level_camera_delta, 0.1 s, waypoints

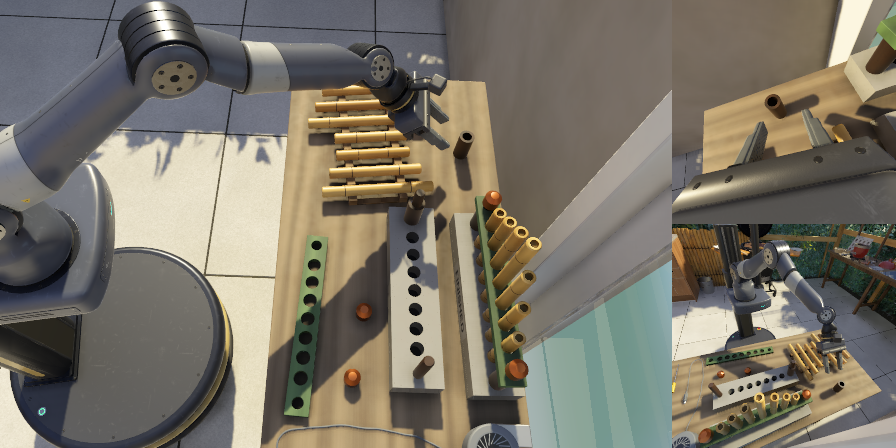R 227 810 611, 70 71 -5, -7 0 -100, 52. Base. Camera 903, 3 89 45, 100 -3 0

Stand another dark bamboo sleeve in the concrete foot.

R517510512500497500500 B500499500
